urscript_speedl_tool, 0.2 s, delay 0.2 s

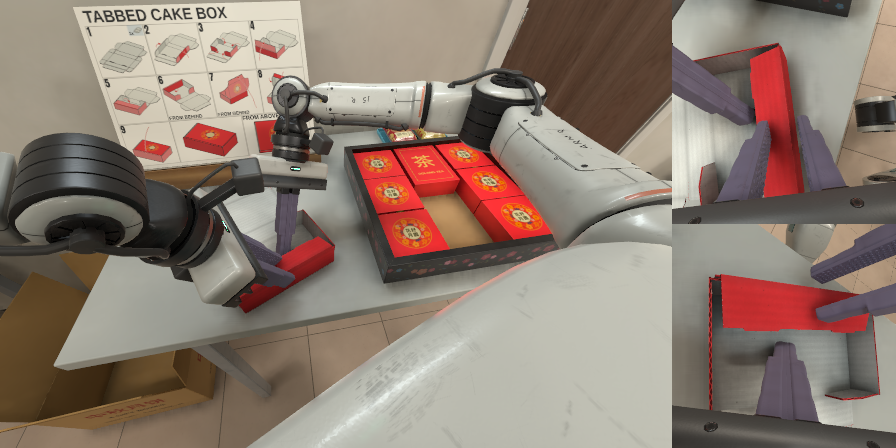R -100 382 280, -13 82 -56, -84 -39 -38, 0. L -91 343 212, 29 90 33, 58 11 -80, 31. Base. Head -32 48. Camera 401, 0 74 67, 100 0 0

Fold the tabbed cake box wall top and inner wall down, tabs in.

speedl(in_tool([0.000, 0.000, 0.000, 0.00, 0.00, 0.00]), a=5) # right
rq_move(255) # right
speedl(in_tool([-0.012, -0.008, 0.023, -0.15, 0.03, -0.07]), a=5) # left
rq_move(193) # left
set_base([0.000, 0.000, 0.00])
set_head([0.00, 0.00])
